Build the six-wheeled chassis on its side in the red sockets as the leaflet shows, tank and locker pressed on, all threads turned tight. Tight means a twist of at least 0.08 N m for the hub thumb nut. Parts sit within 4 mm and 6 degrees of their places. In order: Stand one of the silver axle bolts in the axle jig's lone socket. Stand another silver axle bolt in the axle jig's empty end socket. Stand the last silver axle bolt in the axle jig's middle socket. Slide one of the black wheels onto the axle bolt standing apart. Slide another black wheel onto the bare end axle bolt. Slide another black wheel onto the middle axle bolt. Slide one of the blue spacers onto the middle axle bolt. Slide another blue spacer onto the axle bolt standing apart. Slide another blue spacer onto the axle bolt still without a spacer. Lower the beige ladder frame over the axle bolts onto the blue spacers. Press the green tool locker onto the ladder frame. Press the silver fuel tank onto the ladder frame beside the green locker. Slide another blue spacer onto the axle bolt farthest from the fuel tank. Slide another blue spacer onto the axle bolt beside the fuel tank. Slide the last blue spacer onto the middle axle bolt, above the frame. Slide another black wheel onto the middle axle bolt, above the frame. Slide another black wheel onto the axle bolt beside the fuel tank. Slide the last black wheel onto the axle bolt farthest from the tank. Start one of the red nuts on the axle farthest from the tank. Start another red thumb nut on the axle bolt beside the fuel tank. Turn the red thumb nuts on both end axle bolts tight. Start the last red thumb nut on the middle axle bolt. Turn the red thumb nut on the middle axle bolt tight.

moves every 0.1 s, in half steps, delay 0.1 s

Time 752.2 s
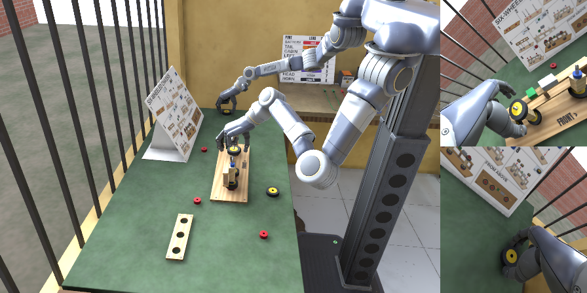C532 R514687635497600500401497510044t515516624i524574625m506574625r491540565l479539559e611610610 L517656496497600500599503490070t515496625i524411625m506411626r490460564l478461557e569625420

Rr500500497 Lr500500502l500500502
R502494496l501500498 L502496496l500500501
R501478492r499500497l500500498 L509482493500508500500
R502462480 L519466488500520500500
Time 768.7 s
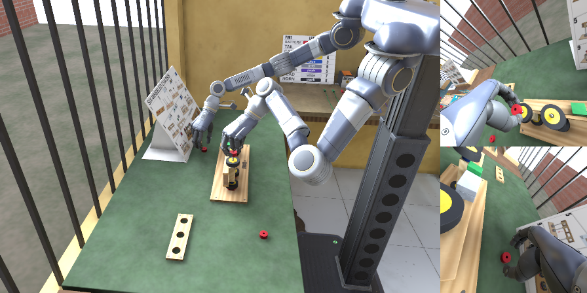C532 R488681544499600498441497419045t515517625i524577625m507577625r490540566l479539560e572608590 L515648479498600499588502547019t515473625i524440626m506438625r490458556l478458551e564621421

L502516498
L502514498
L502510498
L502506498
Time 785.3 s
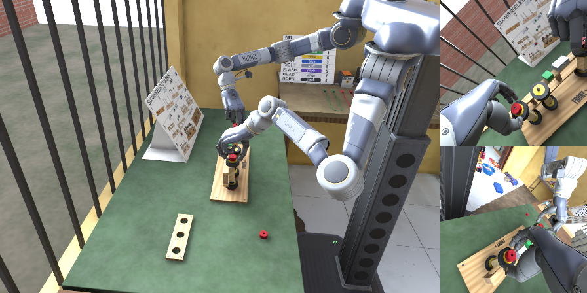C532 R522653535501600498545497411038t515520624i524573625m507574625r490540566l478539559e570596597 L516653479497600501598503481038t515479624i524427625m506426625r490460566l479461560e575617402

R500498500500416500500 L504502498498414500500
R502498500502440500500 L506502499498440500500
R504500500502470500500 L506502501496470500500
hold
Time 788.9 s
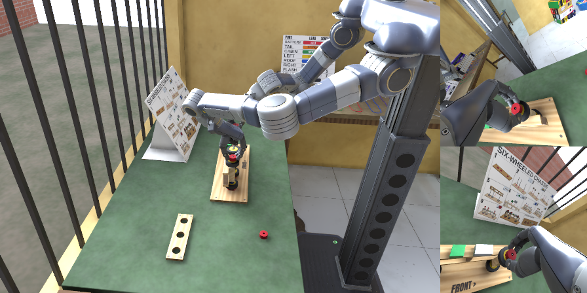C532 R521653535497600501422497563019t515530624i523564625m506564625r490542556l478542551e588628578 L516653479503600501403503478019t515471624i524437625m507438625r490458556l478458551e540587425

L502498498500500502500
hold
Rt501507498i499496498 Lt501488497m500504499r500499500
R502498500t500503499i499498499m500498499 Lt500495499i499503500m500502500
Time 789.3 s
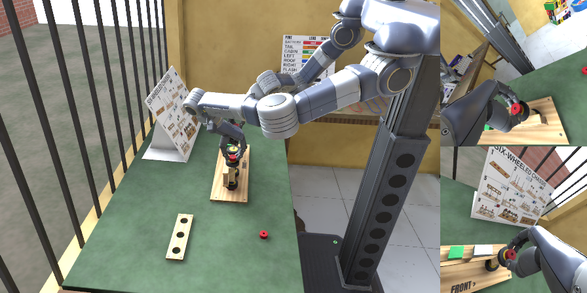C532 R522653535498600502424497564020t515530624i524564625m507565625r490543556l478542551e587628577 L516653478502600501402502479019t515471624i524437625m507438625r490458556l478458551e540587424

R502496500500498500500t499500500i500501500m500501500 L502496500t500501500i500499500m500499500r500501500
R502496500500480500500t500499500i500502500m500502500e508494519 L502496500500482500500t500502500i500498500m500498500r500501500
R502498500500456500500t500498500i500503500m500503500 L504498500500456500500t500503500i500497500m500497500e514506465
R502498500500428500500t500496500i500504500m500504500e546490561 L504498498500428500500t500503500i500496500m500496500
R502498500500404500500t500492500i500507500m500507500r500499502l500499501e554476580 L504498498500404500500t500506500i500492500m500492500r500501502l500501501
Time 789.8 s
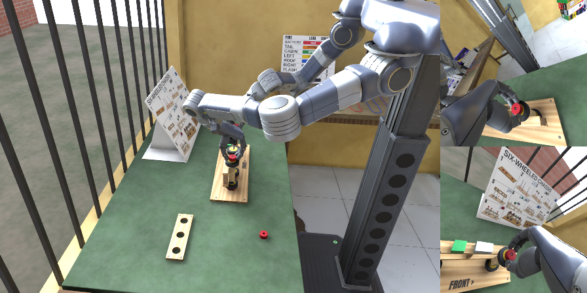C532 R521653535498600502414498551024t514528624i524567625m507567625r490543556l478542551e590627581 L515653478502600501407502463024t515474624i524435626m507435625r490458556l478458551e541587420

R504500500500394500500r500498506l500498506e547456591 L504500498500394502500r500501506l501502505
R504500500498390500500r500499504l500499504 L502500498500392502500m500495500l500501504
R504498500498398500500r500497504l500499503 L502498500502398500500l501502503e570520427
R502498502498410500500r500498504l500500502 L502498502504408500500r500500502l500501504
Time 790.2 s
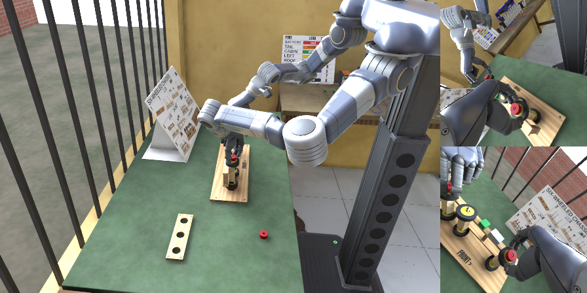C532 R522653535498600501403498475038t514521624i524573625m507573625r490541560l478540555e599618600 L516653478501600501460501409037t515479624i524427626m507427626r490459561l478460555e554593401

R500500502498416500500 L502500500502416502500r500500502e549496453
R498498502498420500500 L502500498500422502500r500500502
R498496500498426500500r500500502l501500502 L504500498500426500500r500500502l501500502e536512478
R500496500498428500500 L506500501502426500500r500500502e537536492
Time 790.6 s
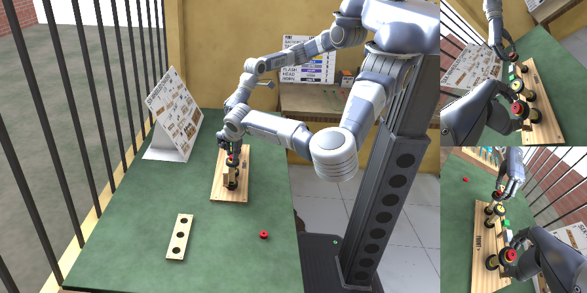C532 R522653536499600499439499421039t514520624i524574625m507574625r490539564l478540557e594602610 L515653478499600501524502403038t515480624i524427626m507427626r490459564l478461558e566592390

R500498498498426500500r500501501 L504498502502426500500
R500498498498424500500r500501501l500499501 L502498502500426500500
R502500498500420500500 L500500500500420500500
R502500500500406500500 L500500500500406500500
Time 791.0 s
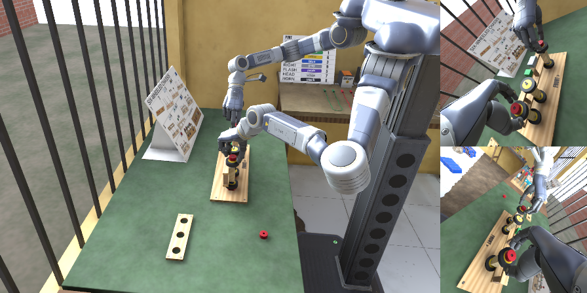C532 R522653535500600498491498400039t514520624i524574625m507574625r490540566l479540559e583599607 L516653479498600502572502431038t515480624i524427626m507427626r490459566l479461560e573602390

R500500500500394500500e408470434 L500500500498394500500
R500500498500392500500 L500500500498390502500
R500500498502398500500e420464419 L502500498498394502500e465550605
R502498500502416500500 L504502498498414500500
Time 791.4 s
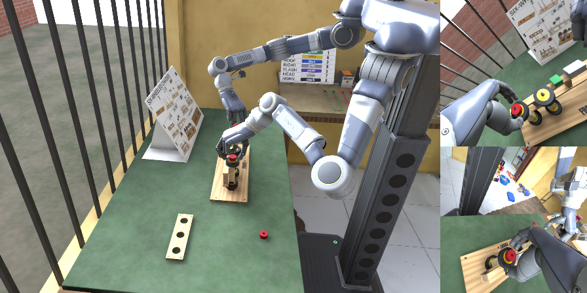C532 R521653535502600498563497423039t514520624i524574625m507574625r490540566l478539559e565594593 L515653479497600501600503501038t515480624i524427626m507427626r490459566l479461560e574621408

R502498500502440500500 L506502499498440498500
R504500500500470500500 L506502499498470498500
R504500500 L504500500
L504500500498498500500
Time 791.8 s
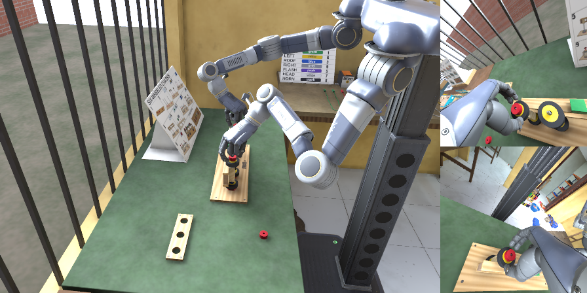C532 R521653535503600498591497459039t514520624i524574625m507574625r490540566l478539559e557589583 L516653478497600500588503547038t515480624i524427626m507427626r490459566l479461560e569625421

hold
hold
R502498500t501506500i500495500m500494500 L500498500t500495500i500507500m500506500
Rt501512500i500489500m500488500 L500496500t500489500i500513500m500513500
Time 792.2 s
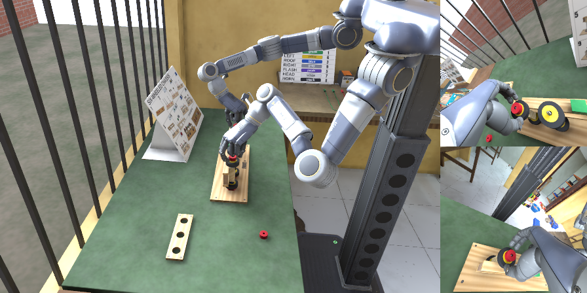C532 R521653535503600499591497459039t514520624i524574625m507574625r490540566l478539559e557589583 L516653478497600499588503548038t515480624i524427626m507427626r490459566l479461560e569625422

Rt500512500i500489500m500488500 L502498498t500489500
R502500500502504502500t500503499i500499500m499498499 L502500498500506500500t500495500m500506499
R502500500502524502500t501507498i499499499m499498498r500500498l501500499e510502517 L502500500500526500500t500499499i499502499
R504500500500552500500t501512496i499496498m499495497r500500497l501500497 L502500500500552500500t501493498i499504498m499503498r500500499l500499498e517486448
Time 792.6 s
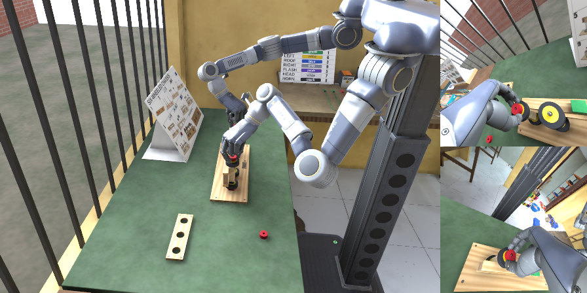C532 R521653535502600499591498458021t515528625i524565626m507564626r490540566l478539559e557589583 L516653478497600499589503546021t515473625i524437626m507437626r490459566l479461560e569625421

R504498500498580500500t501512497i499494499 L502500498500580500500t501488497i499506498m499505498r500500497l500500497
R502498500498600502500i499494499m500494498r500500497l501500497e571532574 L504500498500600500500t501486496i499507498m500506498l501500497e530456401
R504498500500608500500r500500497 L504500498500608500500m500506498r500500497l501500497
R504498500500606500500t502512497i499493498m500494498r500500497l500500498e588530563 L504500498500608498500t500487497i499508498r500500497
